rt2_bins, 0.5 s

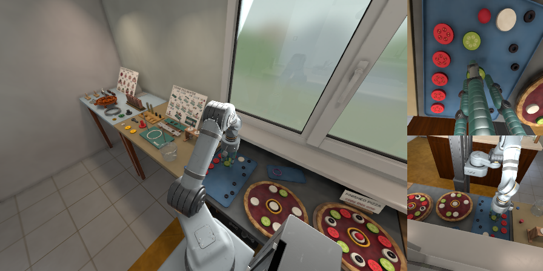R 279 -450 58, 0 0 -100, -54 -84 0, 42. Base. Camera -4 104 761, 51 -59 -63, -76 -65 0

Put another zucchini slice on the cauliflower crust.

0 39 148 136 128 127 95 173 128 128 128
